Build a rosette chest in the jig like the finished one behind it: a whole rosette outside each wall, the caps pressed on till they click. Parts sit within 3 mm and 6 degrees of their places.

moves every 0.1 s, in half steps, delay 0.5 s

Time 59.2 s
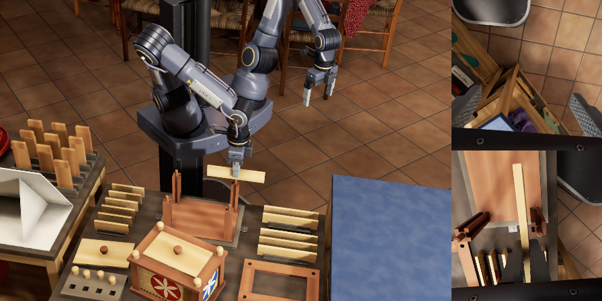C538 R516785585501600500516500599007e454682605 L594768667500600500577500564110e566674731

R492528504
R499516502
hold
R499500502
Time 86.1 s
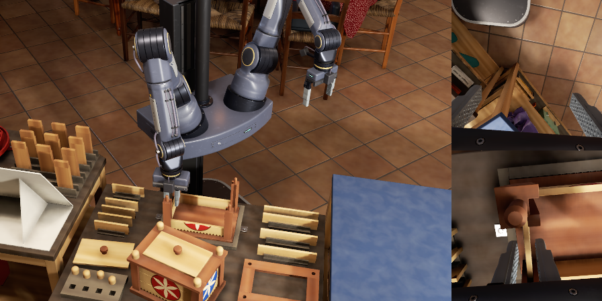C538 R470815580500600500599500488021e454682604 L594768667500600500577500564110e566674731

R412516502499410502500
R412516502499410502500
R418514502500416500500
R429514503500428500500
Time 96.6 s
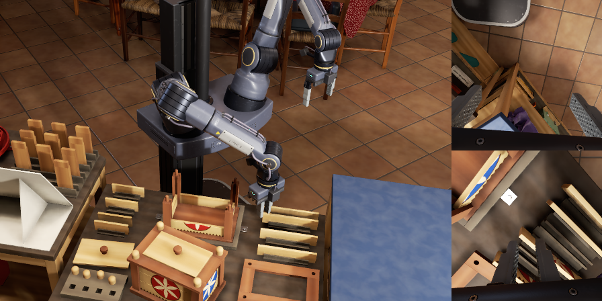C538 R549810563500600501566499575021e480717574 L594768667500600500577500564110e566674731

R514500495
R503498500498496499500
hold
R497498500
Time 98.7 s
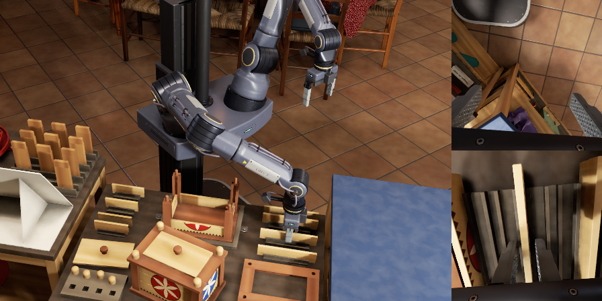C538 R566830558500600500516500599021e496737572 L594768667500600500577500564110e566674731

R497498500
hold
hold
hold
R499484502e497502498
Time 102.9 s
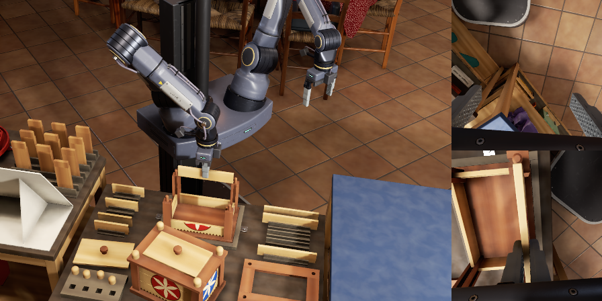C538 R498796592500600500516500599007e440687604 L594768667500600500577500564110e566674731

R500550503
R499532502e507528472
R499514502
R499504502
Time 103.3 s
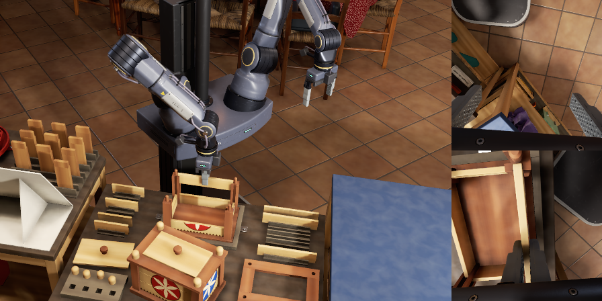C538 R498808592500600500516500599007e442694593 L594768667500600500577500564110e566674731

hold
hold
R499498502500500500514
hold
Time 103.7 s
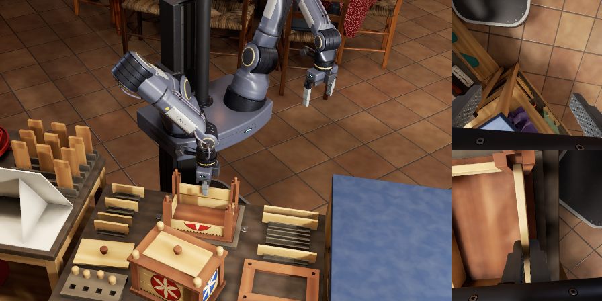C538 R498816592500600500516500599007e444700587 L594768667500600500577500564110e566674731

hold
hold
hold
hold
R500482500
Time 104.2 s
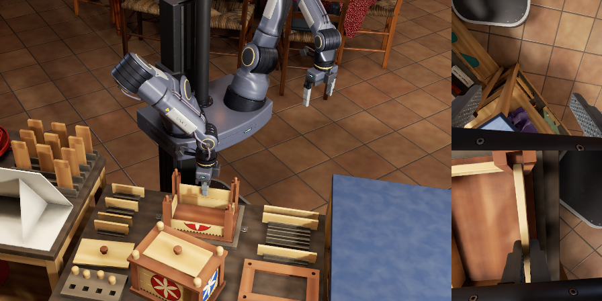C538 R498816592500600500516500599007e444700587 L594768667500600500577500564110e566674731

R500462500
R499428502
R504406501
R534404499e494458553
R571420494
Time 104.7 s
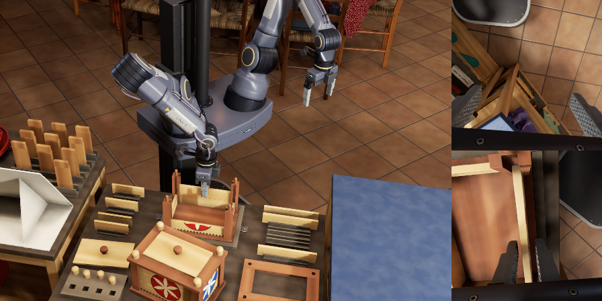C538 R498816592500600500516500599021e444699588 L594768667500600500577500564110e566674731

R601448490
R618472488
R629496487
R631510488
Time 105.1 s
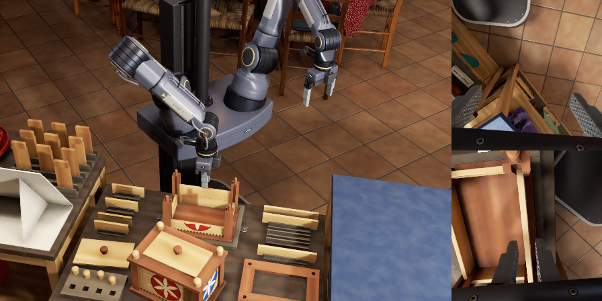C538 R499800591500600500516500599021e441688600 L594768667500600500577500564110e566674731

R631522488e612562441
R628528489e614564455
R627538487e617566467
R622544486e613566482
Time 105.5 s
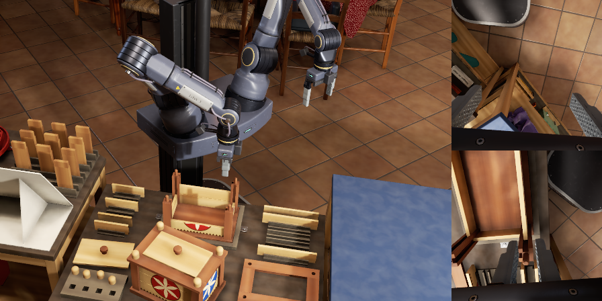C538 R521790589500600500516500599021e455695589 L594768667500600500577500564110e566674731

R603554489e599564491
R580558492e579560496
R551552494
R521536496
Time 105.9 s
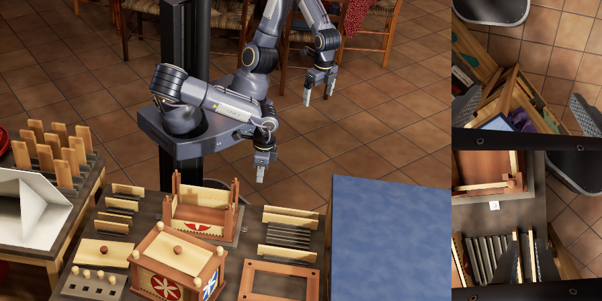C538 R548796587499600501516500599021e480708579 L594768667500600500577500564110e566674731

R504518498
hold
hold
hold
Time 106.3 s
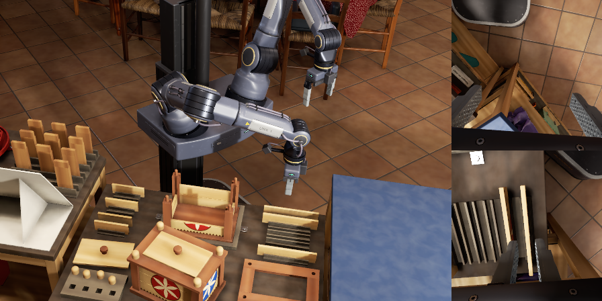C538 R569807585499600500516500599021e497720578 L594768667500600500577500564110e566674731

hold
hold
R498498499
hold
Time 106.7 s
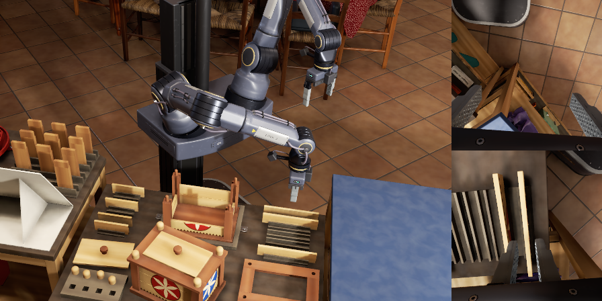C538 R570811584500600500516500599021e498722578 L594768667500600500577500564110e566674731

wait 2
R497520500
R497540500
R499560502
R499568502
R499564502e513540493
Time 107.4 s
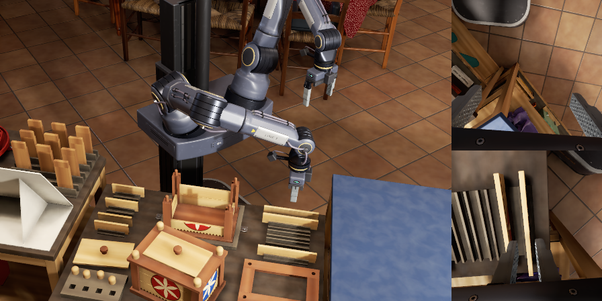C538 R570811584500600500516500599021e498722577 L594768667500600500577500564110e566674731

R497552500e512536494
R499530502e507520498
R499514502e503508500
Re501506498
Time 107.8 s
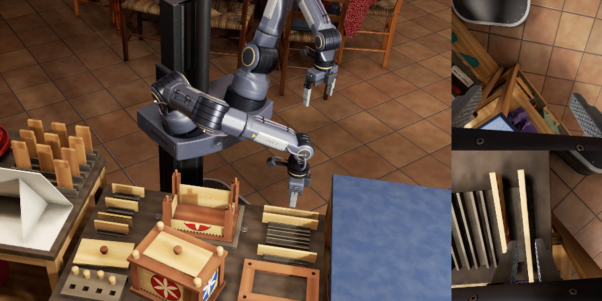C538 R570820584500600500516500599021e501727577 L594768667500600500577500564110e566674731

hold
hold
R499498502500500500479
hold
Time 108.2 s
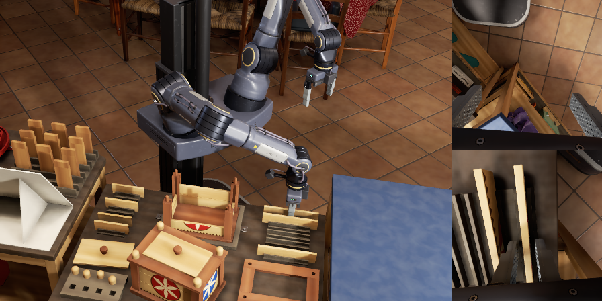C538 R570830584500600500516500599021e503732576 L594768667500600500577500564110e566674731

hold
hold
hold
hold
hold
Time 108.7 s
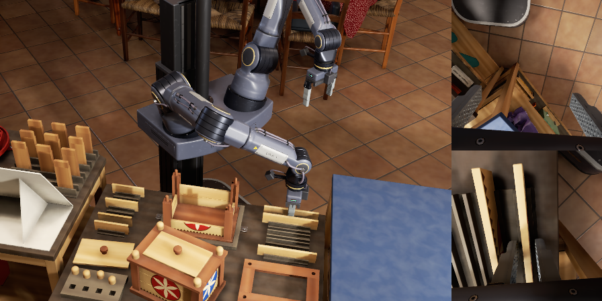C538 R570830584500600500516500599021e503733576 L594768667500600500577500564110e566674731

hold
R497482500
R497460500
R493426499500506500500
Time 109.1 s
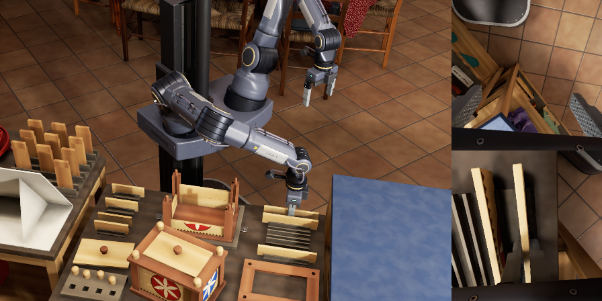C538 R570830584500600500516500599007e503733576 L594768667500600500577500564110e566674731

R487400497500516500500
R469392491500534500500e453432509
R451402487500552500500e443434508
R438418482500570500500e436434511
R429434480500582500500e434434517
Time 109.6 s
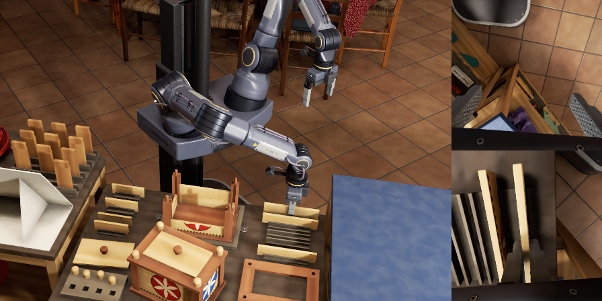C538 R570822584500600500518500598007e501727576 L594768667500600500577500564110e566674731

R423452478502588501500e434442519
R420460476502590501500e435446525
R418466474500592500500e437448529
R419472477500592500500e440452532
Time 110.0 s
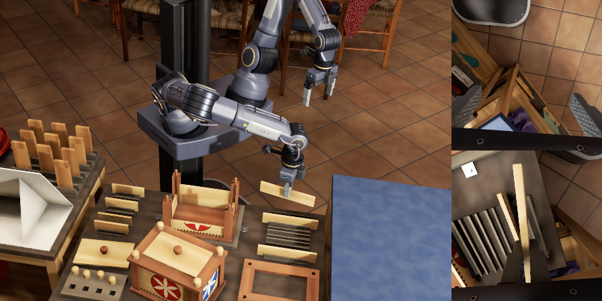C538 R561802581500600499551500586007e489712578 L594768667500600500577500564110e566674731

R419474477502594501500e443454534
R419474477502596501500e446458539
R420472478500592500500e450460542
R419472477499592502500e451462546
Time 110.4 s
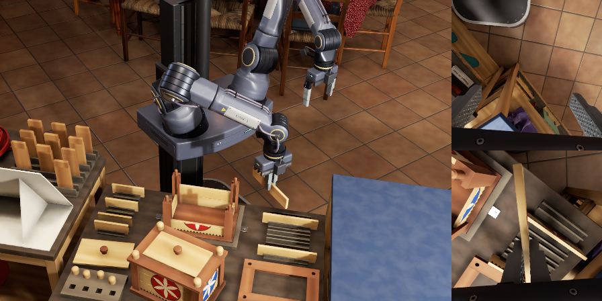C538 R545793576500600500592500538007e474700584 L594768667500600500577500564110e566674731

R417472476499594502500e456464547
R422474477500592500500
R420476476500592500500
R419480477500594500500
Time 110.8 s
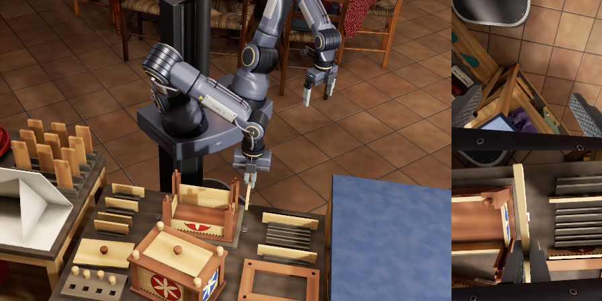C538 R528788571500600500596500471007e463691592 L594768667500600500577500564110e566674731

R420488478500592500500
R423498478500590500500
R438520482500572500500
R456536488499550502500
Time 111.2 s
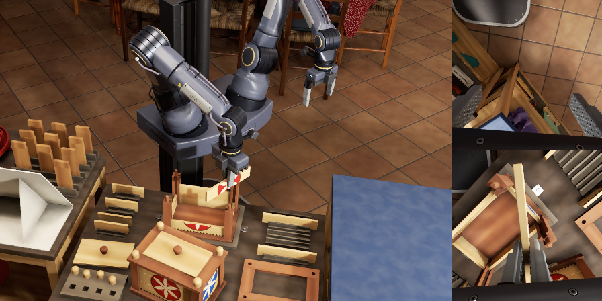C538 R511782566500600500556500417007e454684602 L594768667500600500577500564110e566674731

R475540496499526502500
R490534500500510500500
R497520500
hold
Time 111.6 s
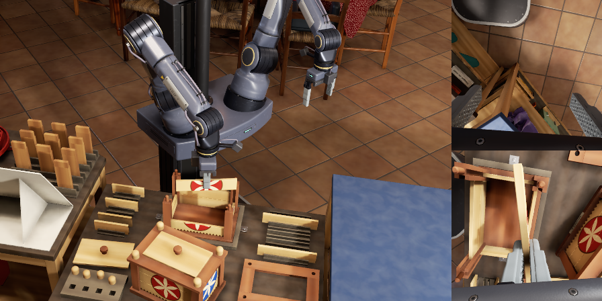C538 R496782561501600500496500400007e450681608 L594768667500600500577500564110e566674731

R500498503
hold
hold
hold
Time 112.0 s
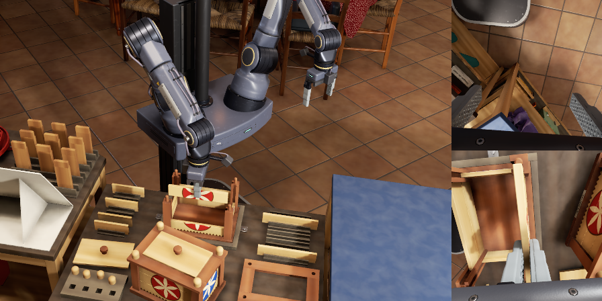C538 R493790560500600500484500401007e451682605 L594768667500600500577500564110e566674731

hold
R500498503
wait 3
R500508500
R500518500
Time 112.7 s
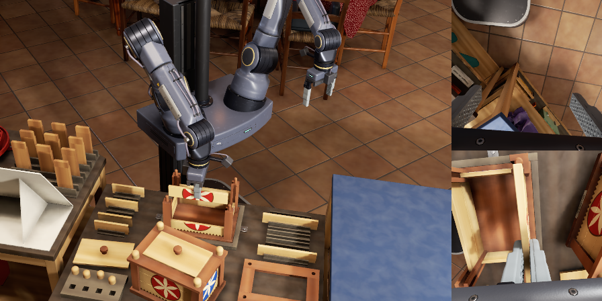C538 R493790560500600500484500401007e451682605 L594768667500600500577500564110e566674731

R500526503e500514480
R499526502
R499520502
R499512502
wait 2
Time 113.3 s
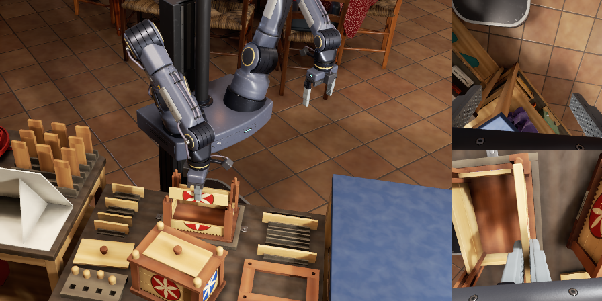C538 R493793560500600500484500401007e451684603 L594768667500600500577500564110e566674731

hold
R500518500
R500540500
R500560503
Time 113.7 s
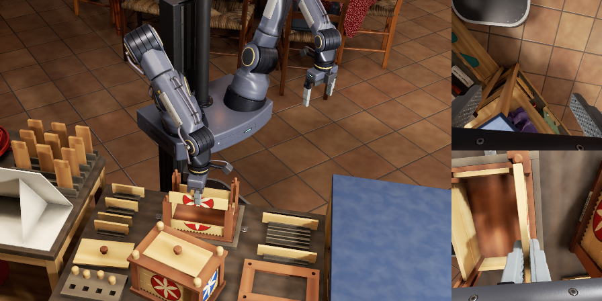C538 R493796560500600500484500401007e452685601 L594768667500600500577500564110e566674731

R500568503
R499566502
R499552502
R499530502
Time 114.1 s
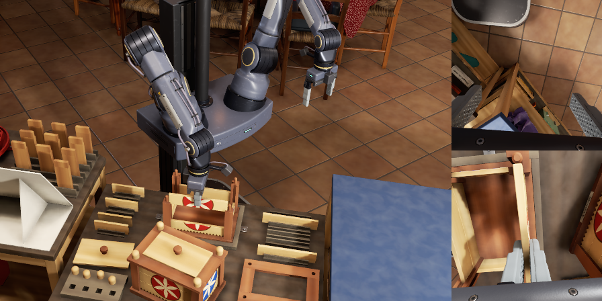C538 R493801560500600500484500401007e453687598 L594768667500600500577500564110e566674731

R499514502
R499504502
R499500502
hold
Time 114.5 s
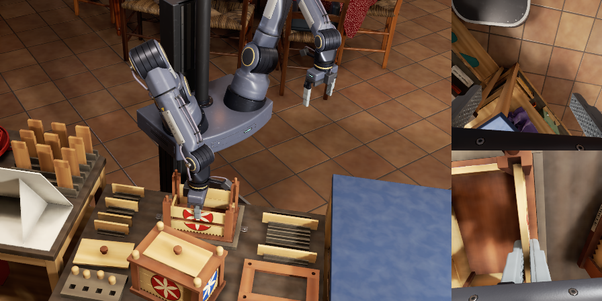C538 R493814560500600500484500401007e457693591 L594768666500600500577500564110e566674731

hold
R499498502500500500514
hold
hold
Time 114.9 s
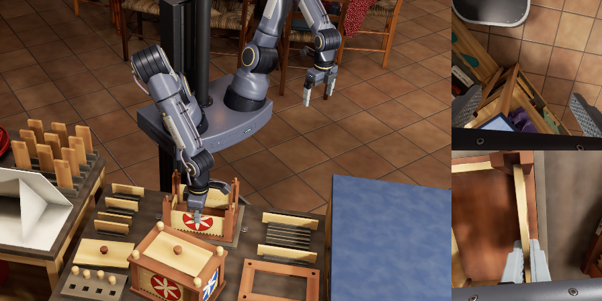C538 R493816560500600500484500401007e457694589 L594768667500600500577500564110e566674731

hold
hold
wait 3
R499484502
R499466502
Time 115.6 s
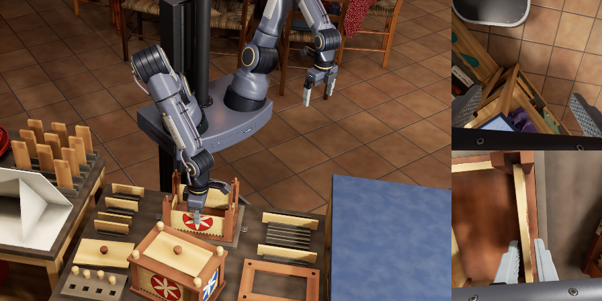C538 R493816560500600500484500401021e457694589 L594768667500600500577500564110e566674731

R500444500e479476530
R498434506e475470539
R475444529
R451462553
R426486569
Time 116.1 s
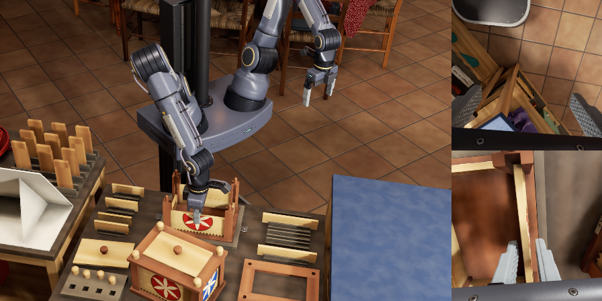C538 R493813560500600500484500401021e456692591 L594768667500600500577500564110e566674731

R410504577
R398516572
R394524564
R387530557
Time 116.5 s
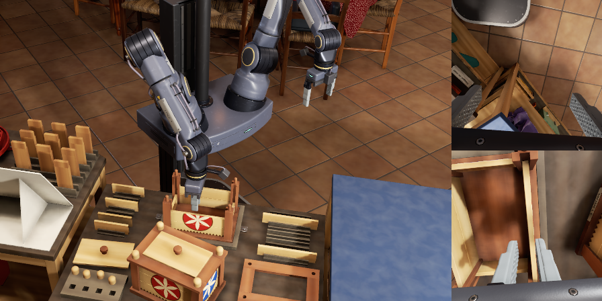C538 R488802566500600500484500401021e450684602 L594768667500600500577500564110e566674731

R382532547
R383532533
R382534524
R394534516
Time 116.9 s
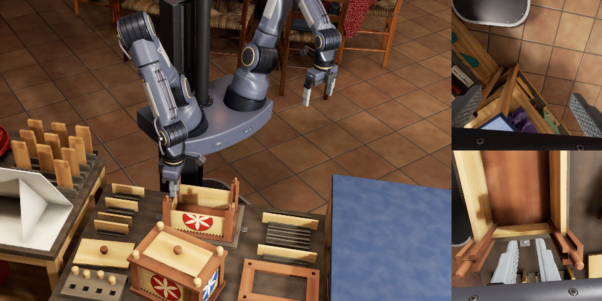C538 R468804580500600500484500401021e444679614 L594768667500600500577500564110e566674731

R410532508e458524485
R436528504
R460522502
R484512500499500502500
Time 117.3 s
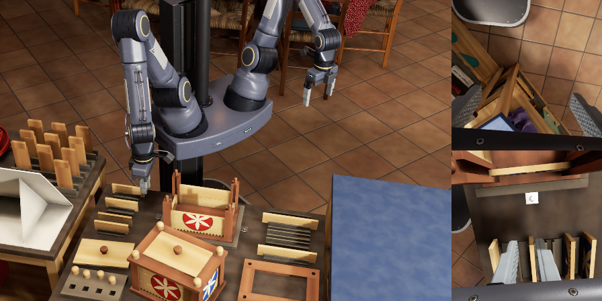C538 R443812588501600500484500401021e439680616 L594768667500600500577500564110e566674731

hold
hold
hold
R500514500
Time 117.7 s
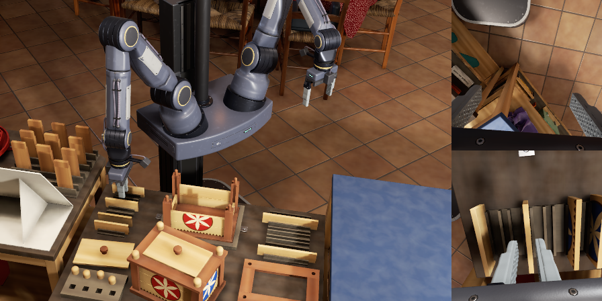C538 R429818589501600500484500401021e432685613 L594768667500600500577500564110e566674731

R499532502
R499546502
R499546502
R500536500
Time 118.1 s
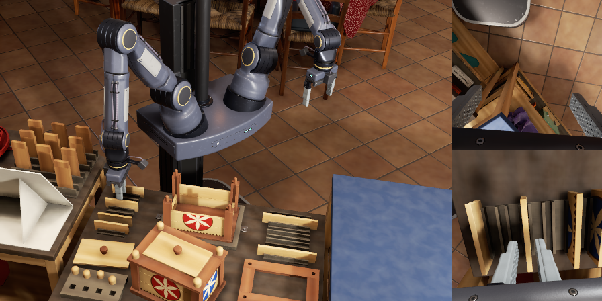C538 R428819589500600500484500401021e432685612 L594768667500600500577500564110e566674731

R500522500
hold
hold
hold
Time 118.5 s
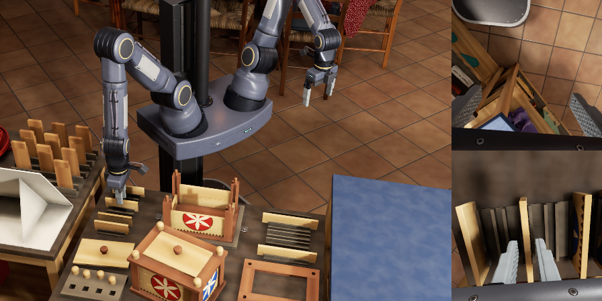C538 R428827589500600500484500401021e429691604 L594768667500600500577500564110e566674731

R500500503500500500479
hold
hold
hold
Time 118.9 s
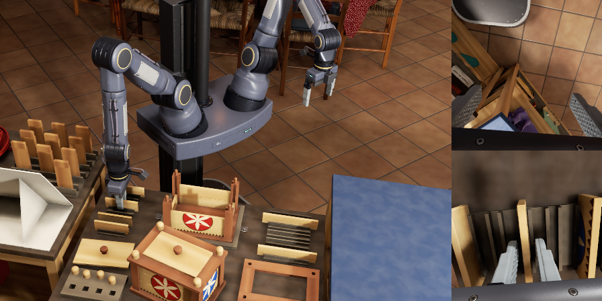C538 R428830589500600500484500401021e429694601 L594768667500600500577500564110e566674731

hold
hold
hold
hold
R500482500
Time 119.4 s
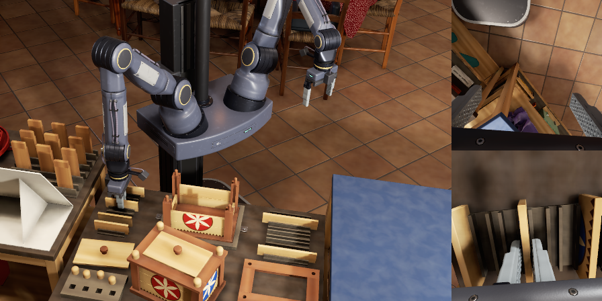C538 R428830589500600500484500401007e429694601 L594768667500600500577500564110e566674731

R500464500
R500444503
R506434502500494500500
R535426494500464500500
R567424486500432500500
R579424483500418500500
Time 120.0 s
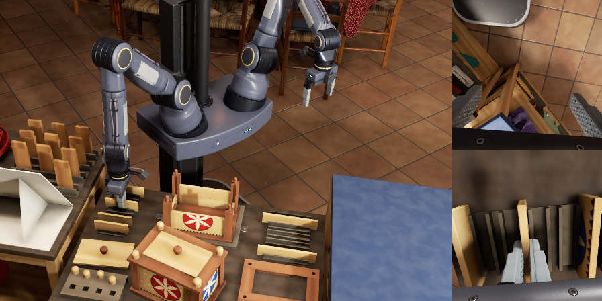C538 R428828589500600500484500401007e430691604 L594768666500600500577500564110e566674731

R574430487501422498500
R574434487501424498500
R572438485501424498500
R575438485500422500500
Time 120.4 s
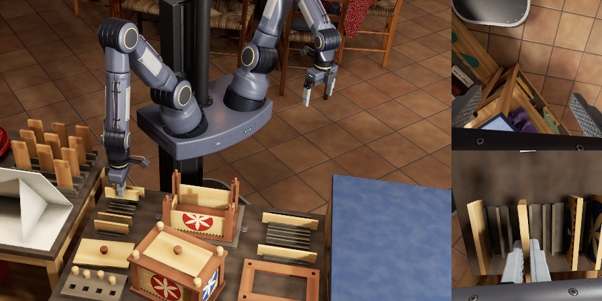C538 R433814588500600500501500400007e436681617 L594768667500600500577500564110e566674731

R572442485498424499500
R572448485501424498500
R569458486501428498500
R557478489500440500500
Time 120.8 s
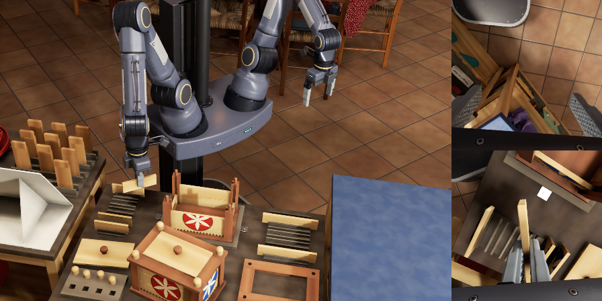C538 R449799585500600500555500417007e443675628 L594768667500600500577500564110e566674731

R541498494498456499500
R521516496501476498500
R508522499
R500518500
